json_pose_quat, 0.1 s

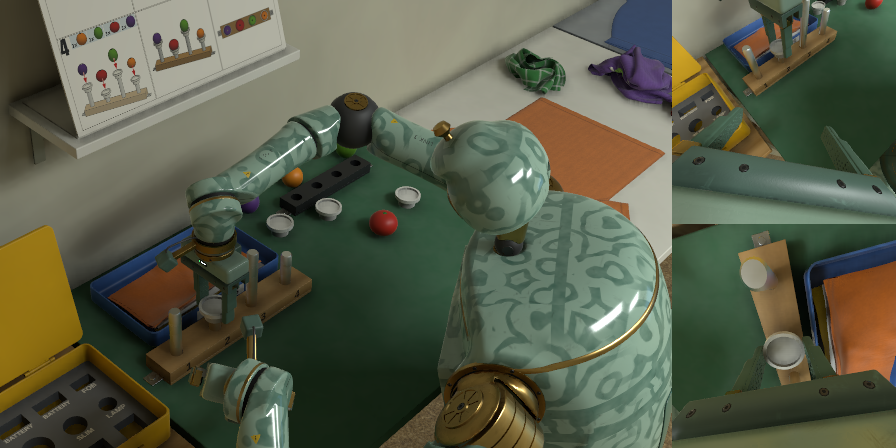R 574 -87 74, -1 0 -100, 88 -47 0, 51. L 469 122 133, 34 -65 -68, -94 -22 -26, 110. Base. Camera 172 1055 1172, 15 -78 -60, -97 -24 7
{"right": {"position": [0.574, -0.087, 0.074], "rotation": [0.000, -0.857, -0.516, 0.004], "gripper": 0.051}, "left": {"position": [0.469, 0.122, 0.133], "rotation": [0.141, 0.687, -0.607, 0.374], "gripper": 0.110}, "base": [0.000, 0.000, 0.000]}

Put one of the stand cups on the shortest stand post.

{"right": {"position": [0.574, -0.088, 0.068], "gripper": 0.041}}
